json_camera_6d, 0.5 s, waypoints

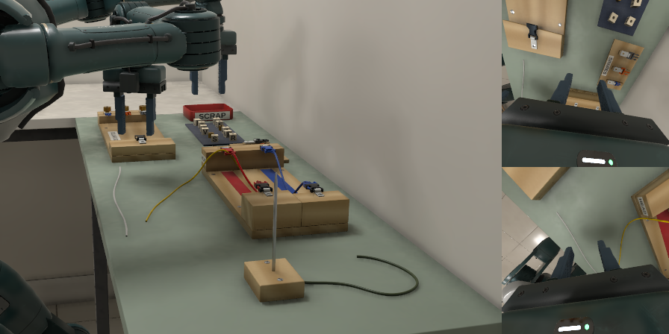R -222 -75 1445, -2 96 27, 99 5 -13, 45. L -90 -168 1591, -1 96 27, 96 -6 26, 47. Base. Camera 1222, 2 -96 -27
{"right": {"position": [-0.222, -0.075, 1.445], "rotation": [0.139, -0.265, 0.954, 0.990, 0.053, -0.129], "gripper": 0.045}, "left": {"position": [-0.090, -0.168, 1.591], "rotation": [-0.267, -0.262, 0.927, 0.964, -0.058, 0.261], "gripper": 0.047}, "base": [0.000, 0.000, 0.000]}

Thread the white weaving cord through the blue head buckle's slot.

{"right": {"position": [-0.260, -0.053, 1.460], "rotation": [-0.054, -0.270, 0.961, 0.998, 0.001, 0.056], "gripper": 0.045}, "left": {"position": [-0.090, -0.168, 1.591], "rotation": [-0.267, -0.262, 0.928, 0.964, -0.058, 0.261], "gripper": 0.047}, "base": [0.000, 0.000, 0.000]}
